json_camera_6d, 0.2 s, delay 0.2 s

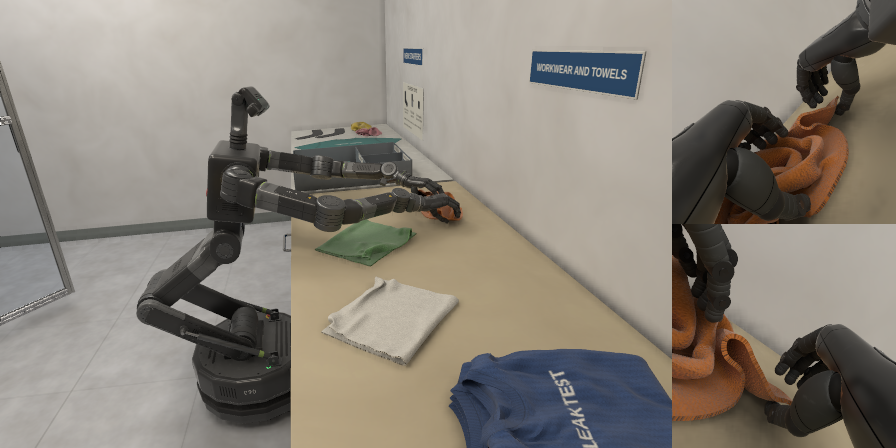R 429 -29 1675, 66 67 35, 74 -65 -16, 28, tips 15 25 124, 21 69 125, 4 66 126, -13 65 122, -27 71 109. L 379 -82 1788, 50 87 -3, -61 37 70, 68, tips 15 -6 125, 21 -89 125, 4 -89 125, -12 -90 122, -27 -90 109. Base. Camera 1458, -6 -93 -37
{"right": {"position": [0.429, -0.029, 1.675], "rotation": [-0.120, -0.366, 0.923, 0.743, -0.650, -0.161], "gripper": 0.028, "thumb": [0.015, 0.025, 0.124], "index": [0.021, 0.069, 0.125], "middle": [0.004, 0.066, 0.126], "ring": [-0.013, 0.065, 0.122], "little": [-0.027, 0.071, 0.109]}, "left": {"position": [0.379, -0.082, 1.788], "rotation": [-0.619, 0.333, -0.711, -0.606, 0.373, 0.702], "gripper": 0.068, "thumb": [0.015, -0.006, 0.125], "index": [0.021, -0.089, 0.125], "middle": [0.004, -0.089, 0.125], "ring": [-0.012, -0.090, 0.122], "little": [-0.027, -0.090, 0.109]}, "base": [0.000, 0.000, 0.000]}

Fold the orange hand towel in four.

{"right": {"position": [0.430, -0.029, 1.675], "rotation": [-0.120, -0.366, 0.923, 0.743, -0.650, -0.161], "gripper": 0.015, "thumb": [0.015, 0.031, 0.124], "index": [0.021, 0.062, 0.125], "middle": [0.004, 0.056, 0.126], "ring": [-0.013, 0.056, 0.122], "little": [-0.027, 0.063, 0.109]}, "left": {"position": [0.379, -0.079, 1.789], "rotation": [-0.620, 0.333, -0.711, -0.605, 0.375, 0.703], "gripper": 0.076, "thumb": [0.015, 0.001, 0.124], "index": [0.021, -0.089, 0.125], "middle": [0.004, -0.089, 0.125], "ring": [-0.012, -0.090, 0.122], "little": [-0.027, -0.092, 0.108]}, "base": [0.000, 0.000, 0.000]}
